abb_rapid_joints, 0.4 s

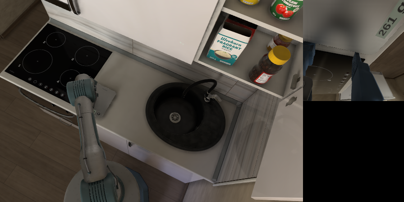R joints -40 75 76 45 33 -92, 452 484 24, -20 33 -92, -98 -8 18, 90. Torso joints 444. Camera 84 -126 1414, 38 12 -92, 43 -90 6
MoveAbsJ [-40.3,75.2,76.4,45.4,32.7,-92.1], vmax, fine, tool0;
g_MoveTo 89.9;
Set_torso [444.5];

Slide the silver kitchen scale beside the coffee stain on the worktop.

MoveAbsJ [-34.4,73.4,82.6,47.5,31.9,-100.4], vmax, fine, tool0;
g_MoveTo 90.0;
